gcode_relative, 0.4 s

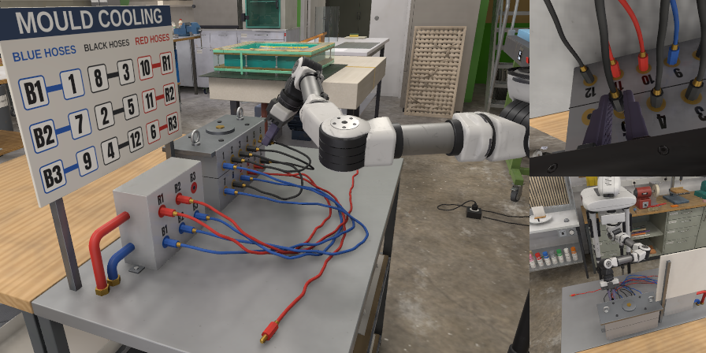R 850 -165 129, 50 2 -87, -1 100 1, 15. Base. Camera 424 891 489, 35 -85 -38, -93 -38 -2

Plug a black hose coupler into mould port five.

G91 G1 X0.8 Y0.3 Z-2.8 A0.0 B0.0 C0.0 S0.0
